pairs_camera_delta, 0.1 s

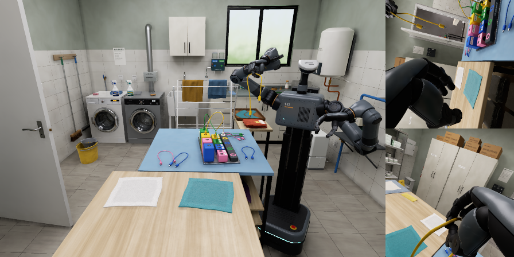R 360 -299 1312, -24 96 -11, -87 -26 -42, 0, tips 15 41 106, 24 46 107, 6 45 64, -14 42 56. L 670 23 1157, -52 85 -12, 80 43 -42, 36, tips 17 -20 123, 26 -73 125, 6 -73 124, -15 -73 121. Base. Camera 736, 0 -94 -34

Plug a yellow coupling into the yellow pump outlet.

R: position x=+0 y=+0 z=+1 thumb thumb_x=+5 thumb_y=+12 thumb_z=-6 index index_x=-1 index_y=-12 index_z=-9 middle middle_x=+0 middle_y=+0 middle_z=+0 ring ring_x=+0 ring_y=-1 ring_z=+1 | L: position x=+0 y=+0 z=+0 grip=-1 thumb thumb_x=+0 thumb_y=+0 thumb_z=+0 index index_x=+0 index_y=+0 index_z=+0 middle middle_x=+0 middle_y=+0 middle_z=+0 ring ring_x=-1 ring_y=+0 ring_z=+0
